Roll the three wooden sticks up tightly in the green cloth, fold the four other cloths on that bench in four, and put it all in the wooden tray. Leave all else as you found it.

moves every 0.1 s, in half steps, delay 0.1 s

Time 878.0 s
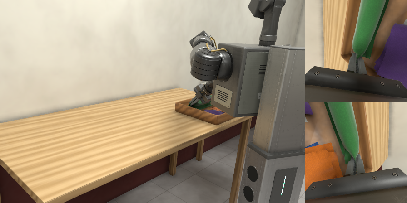C516 R612622707450573547447432550004e699538660 L572622665450573547553568450003e570527617

R484512515503500505500 L484514515503502503500e485524504
R484512515503500505500 L484514515503502503500e491522504
R485512513503500503500 L484512515503500503500e495520503
R484510515503500503500 L484510515503500503500e493518502
R484510515503500503500 L484510515503500503500e489524503
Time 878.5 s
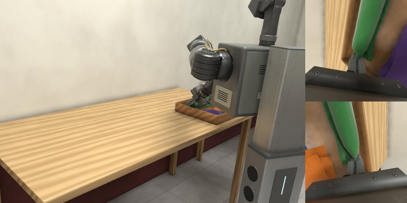C516 R608626711448571549449429548004e695542661 L568626669449570549551571452003e567532618

R485506513503500503500 L485506513503500503500e489522503
R487504511503500503500e485506503 L487506511503500503500e489522503
R492504508 L492504508
R494502507501500502500 L495502505
hold
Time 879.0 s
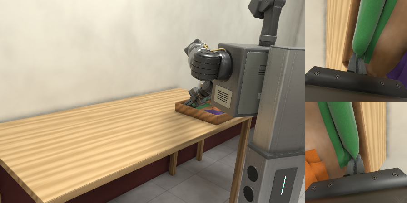C516 R605627714447569550450427547004e692544661 L565627672447568550550573453003e564537619

L498500500
hold
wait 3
L499498498
hold
hold
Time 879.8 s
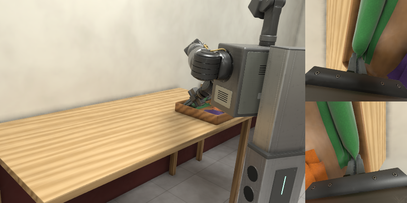C516 R604628714447568550450427547004e691545661 L564628672447568550550573453003e564537619

hold
R500500500 L500502498501500502500
R500502498501500502500 L500504498
R503504497503500503500 L503506497501500502500
R505506495 L505506497503500503500
R505506497503500503500 L505506495
